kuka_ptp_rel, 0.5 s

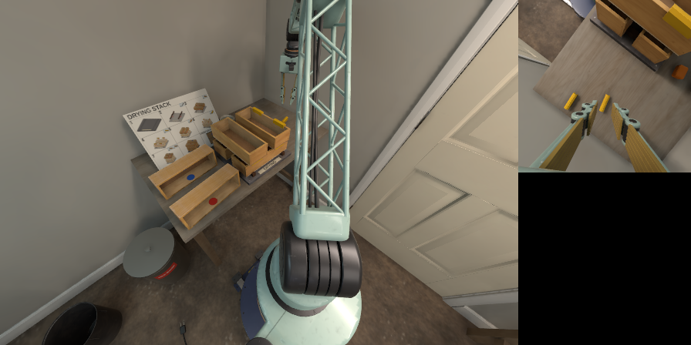R joints 47 48 71 0 62 13, 666 -688 167, -2 2 -100, 87 49 -1, 36. Torso joints 64. Base. Camera 36 156 690, 47 -45 -76, -69 -72 0

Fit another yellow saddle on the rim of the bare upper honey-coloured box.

PTP_REL {A1 0.21, A2 4.89, A3 -0.36, A4 0.04, A5 -4.45, A6 12.76}
